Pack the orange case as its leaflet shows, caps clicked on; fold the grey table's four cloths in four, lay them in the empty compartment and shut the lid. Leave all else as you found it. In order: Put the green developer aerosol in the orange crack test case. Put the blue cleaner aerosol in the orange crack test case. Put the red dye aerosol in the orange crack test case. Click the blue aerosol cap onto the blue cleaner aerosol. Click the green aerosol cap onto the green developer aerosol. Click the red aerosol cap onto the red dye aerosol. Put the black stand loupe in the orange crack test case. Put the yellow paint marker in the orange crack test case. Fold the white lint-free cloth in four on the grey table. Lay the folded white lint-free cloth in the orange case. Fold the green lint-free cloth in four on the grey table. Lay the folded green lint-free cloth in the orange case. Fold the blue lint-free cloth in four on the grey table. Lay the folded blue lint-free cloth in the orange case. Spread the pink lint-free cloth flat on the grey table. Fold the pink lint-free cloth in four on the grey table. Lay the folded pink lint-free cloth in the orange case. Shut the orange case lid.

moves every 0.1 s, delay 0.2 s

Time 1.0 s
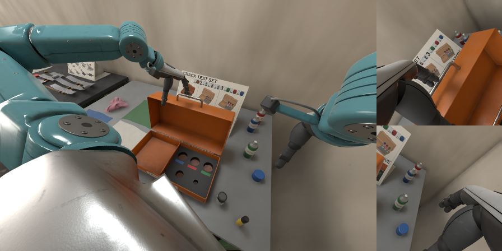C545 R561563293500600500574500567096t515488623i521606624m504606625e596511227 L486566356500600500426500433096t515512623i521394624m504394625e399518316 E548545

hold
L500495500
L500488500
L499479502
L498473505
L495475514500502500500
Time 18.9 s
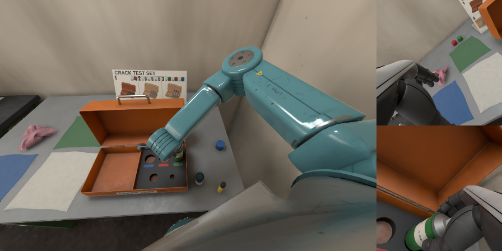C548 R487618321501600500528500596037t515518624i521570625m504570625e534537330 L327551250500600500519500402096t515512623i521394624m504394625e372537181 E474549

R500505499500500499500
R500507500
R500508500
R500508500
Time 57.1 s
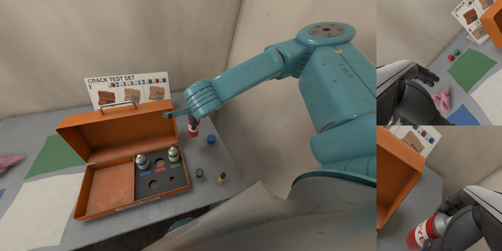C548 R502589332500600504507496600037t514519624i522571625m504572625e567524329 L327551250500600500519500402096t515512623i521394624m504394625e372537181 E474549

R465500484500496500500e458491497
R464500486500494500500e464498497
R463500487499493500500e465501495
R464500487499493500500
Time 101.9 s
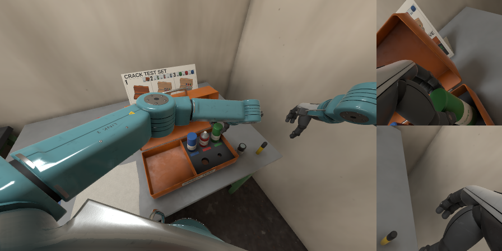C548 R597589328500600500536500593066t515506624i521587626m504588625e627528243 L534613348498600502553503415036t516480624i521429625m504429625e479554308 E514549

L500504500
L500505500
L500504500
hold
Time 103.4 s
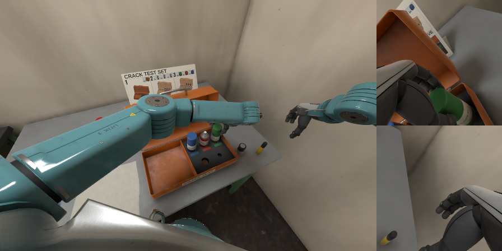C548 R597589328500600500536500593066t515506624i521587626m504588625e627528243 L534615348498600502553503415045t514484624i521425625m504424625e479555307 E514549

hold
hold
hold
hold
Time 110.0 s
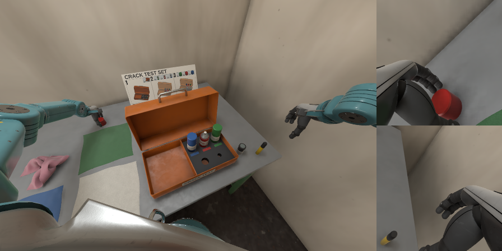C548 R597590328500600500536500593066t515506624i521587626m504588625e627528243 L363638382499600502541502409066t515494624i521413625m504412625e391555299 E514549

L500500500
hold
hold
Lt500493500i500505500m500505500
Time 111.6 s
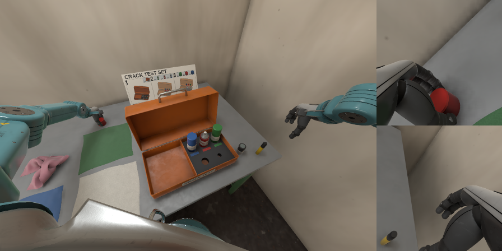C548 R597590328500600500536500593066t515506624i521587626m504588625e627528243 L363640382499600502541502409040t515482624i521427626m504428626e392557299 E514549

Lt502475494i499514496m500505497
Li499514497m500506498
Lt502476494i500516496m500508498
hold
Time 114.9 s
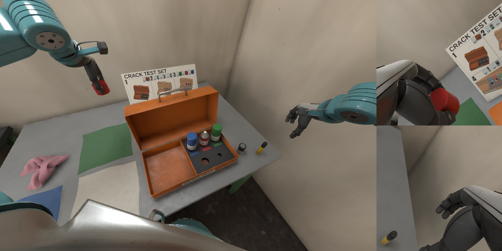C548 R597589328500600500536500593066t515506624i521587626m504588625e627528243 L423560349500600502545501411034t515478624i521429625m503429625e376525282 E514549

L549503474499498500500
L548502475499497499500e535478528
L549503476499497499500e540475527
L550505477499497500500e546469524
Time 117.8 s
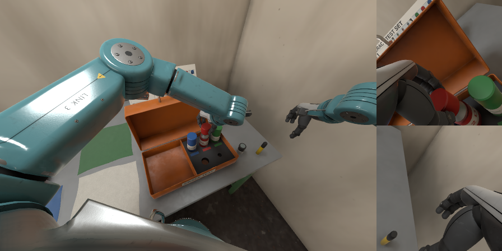C548 R597589328500600500536500593066t515506624i521587626m504588625e627528243 L519606341498600502553503415034t515479624i522430625m504429625e467530315 E514549

L499504500
L500506500
L500507500
L500507500
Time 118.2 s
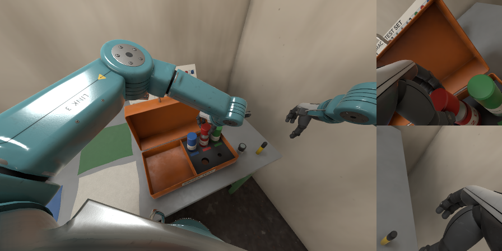C548 R597589328500600500536500593066t515506624i521587626m504588625e627528243 L519607341498600502553503415035t515479624i522429625m504429625e467530315 E514549

L500508500
L500509500e499511501
L500509500t503468490m501511496e496515502
L500508500e498511501
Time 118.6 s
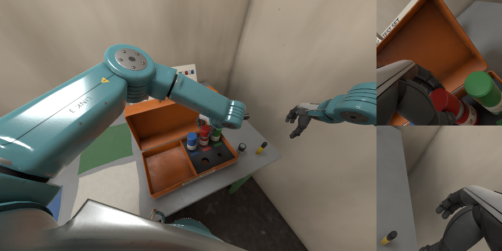C548 R597589328500600500536500593066t515506624i521587626m504588625e627528243 L519610341498600502553503415036t515480624i522429625m504429625e467532315 E514549

L500508500
L500506500
L500505500
L500504500
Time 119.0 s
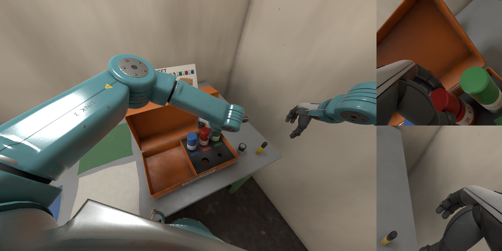C548 R597589328500600500536500593066t515506624i521587626m504588625e627528243 L519614341498600502553503415036t515480624i522429625m504429625e467537315 E514549

L500504499
L500506499
L500507499
L499507499
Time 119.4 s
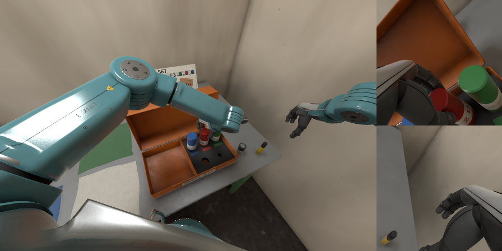C548 R597589328500600500536500593066t515506624i521587626m504588625e627528243 L519615341498600503553503415036t515480624i522429625m504429625e467538316 E514549

L499507499
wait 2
L500505499
L500503499
L500502499
L500500499
L499498500
L499497500
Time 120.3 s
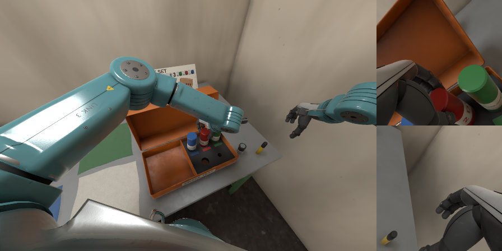C548 R597589328500600500536500593066t515506624i521587626m504588625e627528243 L519615341498600502553503415036t515480624i522429625m504429625e467538316 E514549

L500495500
L500495500
L500497500
hold
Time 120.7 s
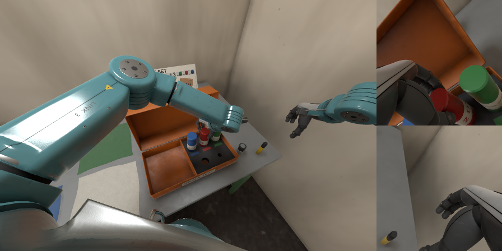C548 R597589328500600500536500593066t515506624i521587626m504588625e627528243 L519614341498600502553503415036t515480624i522429625m504429625e466537316 E514549

hold
L500501500
L500503500
L500504500
L500504500
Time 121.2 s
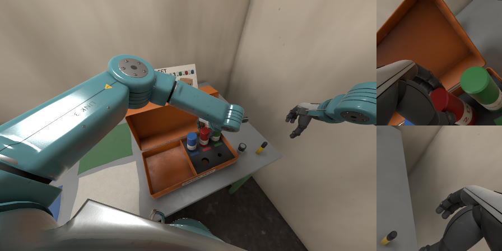C548 R597589328500600500536500593066t515506624i521587626m504588625e627528243 L519613341498600502553503415036t515480624i522429625m504429625e466537316 E514549

Lt504468489
hold
hold
hold
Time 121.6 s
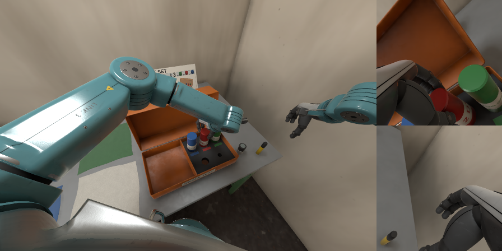C548 R597589328500600500536500593066t515506624i521587626m504588625e627528243 L519615341498600502553503415036t515480624i522429625m504429625e466538316 E514549

Lt501483496i498511497m501506498
Lt499500500i500501500m500501500
Lt500501500i500499500m500499500
Lt500501500i501499500m500498500
L500501500t500501500i500498500m500498500
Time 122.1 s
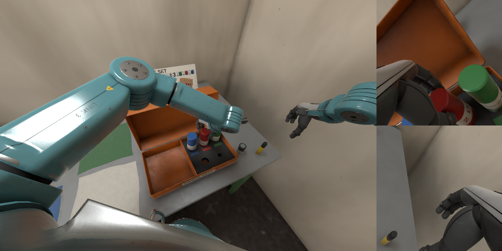C548 R597589328500600500536500593066t515506624i521587626m504588625e627528243 L519615341498600502553503415039t515482624i522428626m504428625e466538316 E514549

Lt500502500i500498500m500497500
Lt500507500i499492500m500491500
Lt500511500i499487500m500486500
Lm500489500
hold
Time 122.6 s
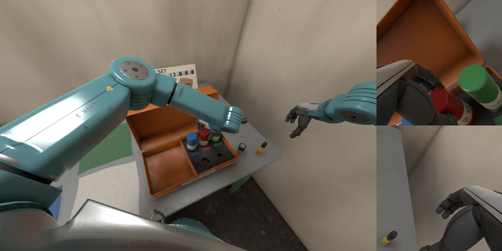C548 R597589328500600500536500593066t515506624i521587626m504588625e627528243 L519615341498600502553503415046t515485624i522424626m504423626e466538316 E514549

hold
hold
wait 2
R496502501500499500500t500505500i500495500m500495500 L500492500
R492503501 L500483500
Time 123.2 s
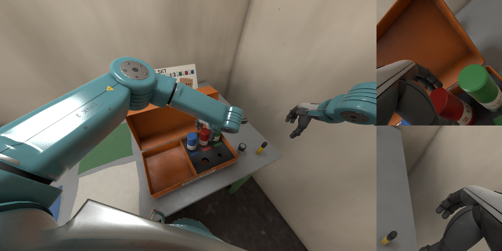C548 R597589328500600500536500593066t515506624i521587626m504588625e627528243 L519615341498600502553503415066t515494624i521413626m504413625e466538316 E514549

R488505502500498500500t500501500i499500500m500499500 L500473500e495482501
R485506503500497500500t501509500i499495500m500497500 L498466499e493477501
R482508504500496500500t500502500i500499500m500499500 L493462498500502500500e487474502
R480508504500496500500t500507500i500495500m500497500 L487462495500504500500e479473503
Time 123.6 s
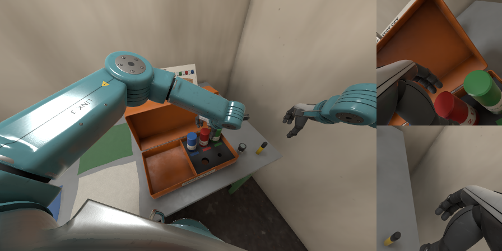C548 R594590328500600500534500594059t515510624i521583626m504584625e626528245 L519608341498600502553503415066t515494624i521413626m504413625e465534316 E514549

R480508504500496500500t500498500i500501500m500500499 L480464493499505500500e472473503
R480508504500497500500i500501500m500500499 L475466491499507500500e467475503
R480508504500497500500m500501500 L473468491499508500500e463474500
R480509503500496500500t500498500 L471470490499508500500e463477498
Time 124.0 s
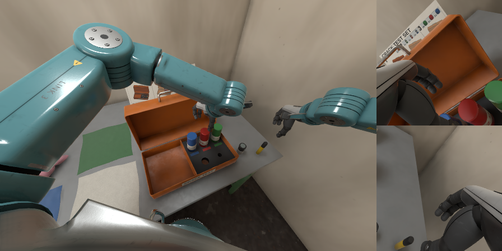C548 R586593330500600500529500596051t515515624i521580626m504582625e624529250 L513592339499600502549503413066t515494624i521413626m504413625e457522317 E514549

R482510503500496500500 L471470490499508500500
R482510504500496500500 L471469490499509500500
R483512503500496500500 L470470490498509500500
R484514503500497500500 L470471491498508500500
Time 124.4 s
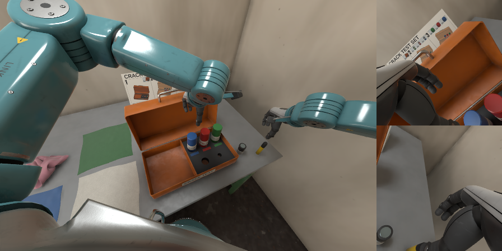C548 R578597331500600500524500597055t515512624i521582626m504583625e621530255 L502579334500600502538502407066t515494624i521413626m504413625e441513316 E514549

R486516502500498500500 L468473494499509500500
R487518502 L464477498500510501500
R489519501 L461482502500511501500
R491520501 L460487506499512500500e448505477
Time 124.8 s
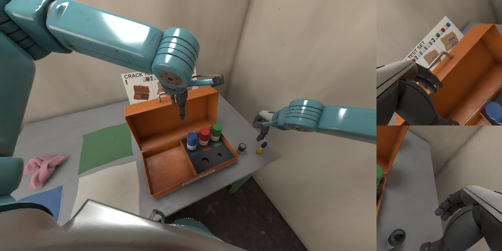C548 R571603333500600500520500598056t515512624i521582626m504583625e618533260 L489567331501600500525500403066t515494624i521413626m504412625e422508312 E514549

R494520500 L459490508499513500500
R494520500 L459491509500512500500
R494520500 L461491509500511501500
R495518501 L464492508500511501500
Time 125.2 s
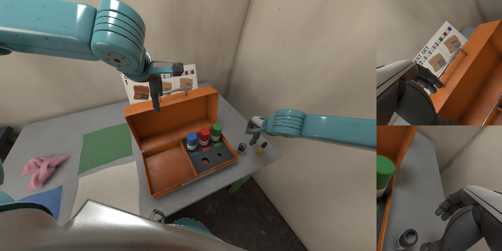C548 R567611333500600500519500598056t515512624i521582626m504583625e615538264 L472561333500600500508500400066t515494624i521413626m504413625e400510302 E514549

R497514501 L472494506500509500500
R498510500 L479495504500506500500
R499505500 L489497503
L497499501500501500500
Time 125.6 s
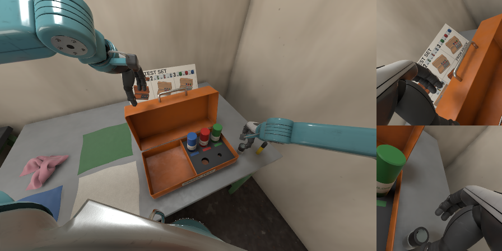C548 R565619333500600500519500598056t515512624i521582626m504583625e613542266 L457557336500600500492500400066t515494624i521413626m504413625e384518291 E514549

R500501500
hold
hold
R500504500
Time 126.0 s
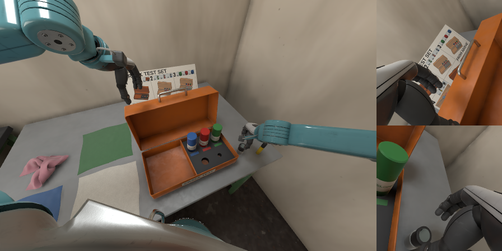C548 R565620333500600500519500598056t515512624i521582626m504583625e613543266 L454557336500600500490500401066t515494624i521413626m504413625e382519289 E514549

R500509500
R499514499
R499518500
R499520500
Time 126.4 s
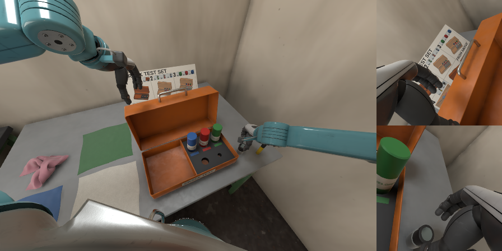C548 R565623333500600500519500598056t515512624i521582626m504583625e612544266 L454557336500600500490500401066t515494624i521413626m504413625e382519289 E514549

R500519499
R500516499
R500512499
R500507500
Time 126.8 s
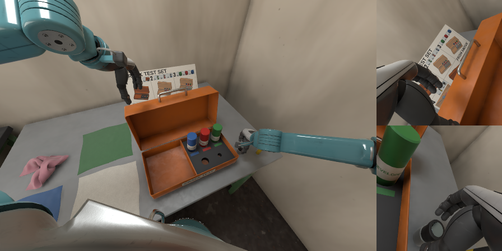C548 R565631333500600500519500598056t515512624i521582626m504583625e611549267 L454557336500600500490500401066t515494624i521413626m504412625e382519289 E514549

R500502500
hold
hold
hold
Rt500505500i500495500m500495500
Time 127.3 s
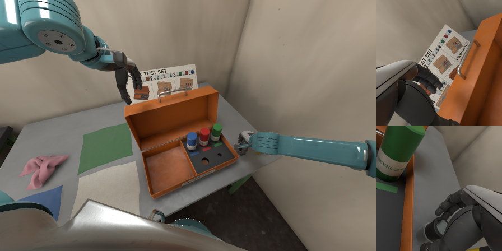C548 R565633333500600500519500598056t515512624i521582626m504583625e610551267 L454557336500600500490500401066t515494624i521413626m504413625e382519289 E514549

hold
Rt500505500i500495500m500495500
Rt500504500i500495500m500495500
Rt500504500i500495500m500495500
Rt500504500i500494500m500495500
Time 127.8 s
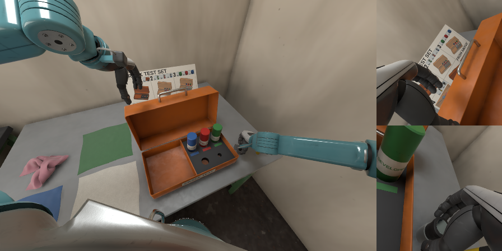C548 R565633333500600500519500598046t515516624i521577626m504577625e610551267 L454557336500600500490500401066t515494624i521413626m504413625e382519289 E514549

Rt500504500i500494500m500495500
Rt500504500i500494500m500495500
Rt500504500i500494500m500495500
Rt500505500i500494500m500495500
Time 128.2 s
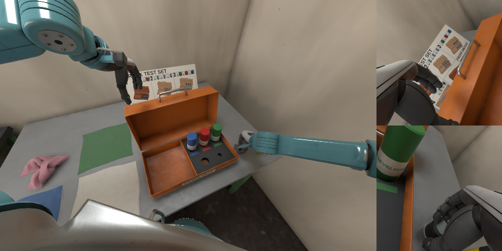C548 R565633333500600500519500598034t515521625i521569626m504571625e610551267 L454557336500600500490500401066t515494624i521413626m504413625e382519289 E514549

Rt500505500i500494500m500495500
Rt500502500i500498500m500495500
Rt499500500m500495500
Rt500506499i500495499m500499500
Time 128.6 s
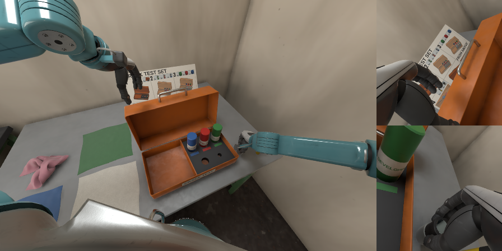C548 R565633333500600500519500598025t516524625i521564626m504565625e610551267 L454557336500600500490500401066t515494624i521413626m504413625e382519289 E514549

Rt501513497i500491497m500499498
Rt501515496i500491497m500498498
hold
Rt501513497i499491498m500496499
Ri499490497
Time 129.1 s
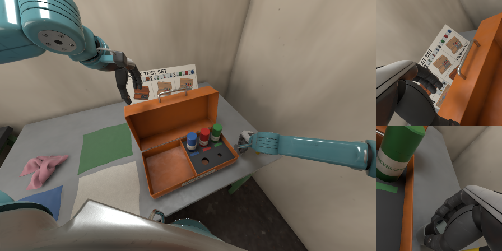C548 R565633333500600500519500598023t515526624i521563626m504564625e610551267 L454557336500600500490500401066t515494624i521413626m504413625e382519289 E514549

Rt501513497
hold
R500499500t501514497
R500494500i499490497
R500487500t501515497i499489497m501496499
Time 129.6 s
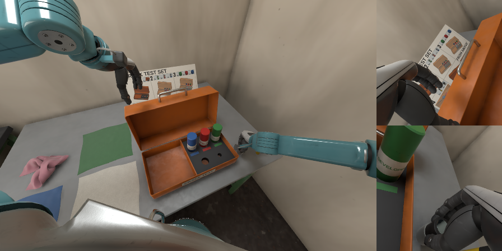C548 R565633333500600500519500598023t515526624i521563626m504564625e610551267 L454557336500600500490500401066t515494624i521413626m504413625e382519289 E514549

R500479500t501515496
R500473500t502516496m501495498
R500469500m500495498
R498468500e505478498
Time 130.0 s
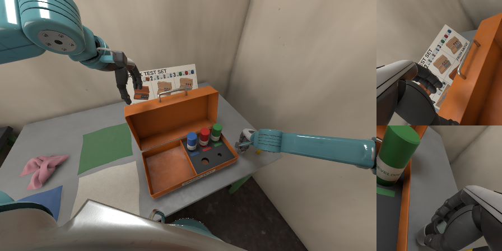C548 R564628333500600500519500598023t515526625i521563626m504564625e611548267 L454557336500600500490500401066t515494624i521413626m504413625e382519289 E514549

R489471497i500488496
R479476493t501517496
R467486489500501500500
R460495486t502517495
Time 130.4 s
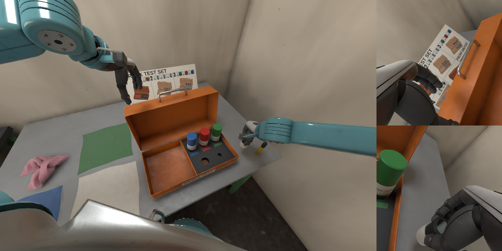C548 R563615332500600500519500598022t515526625i521563626m504564625e613540266 L454557336500600500490500401066t515494624i521413626m504413625e382519289 E514549

R457499485500502500500
R457500486
R457500486500501500500
R457500485500501500500
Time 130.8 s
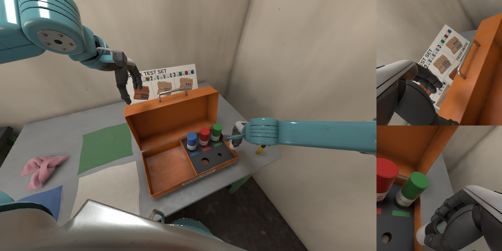C548 R547611327500600500521500598022t515526625i522562626m504564625e606540273 L454557336500600500490500401066t515494624i521413626m504413625e382519289 E514549

R458499485
R459501486500501500500
R466507489
R476514492499501501500
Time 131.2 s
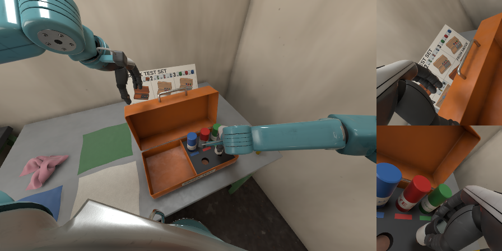C548 R529611321500600501523499597022t515526624i522562626m504564625e593543282 L454557336500600500490500401066t515494624i521413626m504413625e382519289 E514549

R488518496
R495520498500500500500 L500500500
R499519500
R500517500
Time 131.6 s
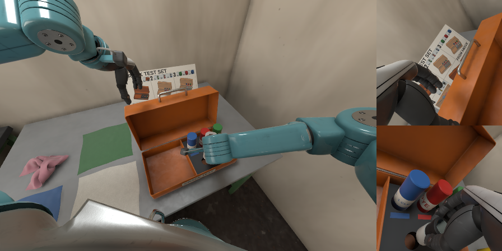C548 R519616317500600500524500597022t515526624i522562626m504564625e583548285 L454557336500600500490500401066t515494624i521413626m504413625e382519289 E514549

R500514500
R500510500
R500505500
hold
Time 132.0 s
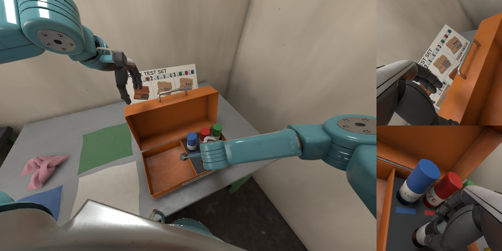C548 R518624317500600500524500597022t515526624i522562626m504564625e582552285 L454557336500600500490500401066t515494624i521413626m504413625e382519289 E514549

hold
hold
R501500500
hold
R500501500501500499500
